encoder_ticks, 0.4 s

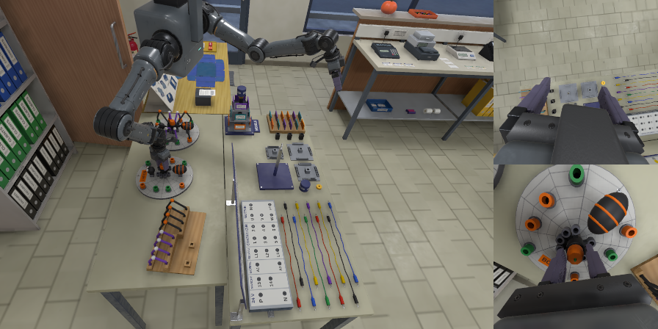R joints 4 80 -101 129 10 -49 -165, 13 -324 93, 0 0 -100, 94 -35 0, 38. L joints 68 -8 -16 52 -3 -92 21, 775 92 521, 50 6 -87, 4 -100 -5, 94. Torso joints 608. Base. Camera 581 -1140 1133, -11 68 -73, 97 24 8
2094,2958,896,3516,2166,1494,165,38,2820,1955,1868,2644,2012,1000,2285,94,608,0,0,2048

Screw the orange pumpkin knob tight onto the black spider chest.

2093,2957,895,3516,2169,1494,164,0,2820,1955,1868,2644,2012,1000,2285,94,608,0,0,2048
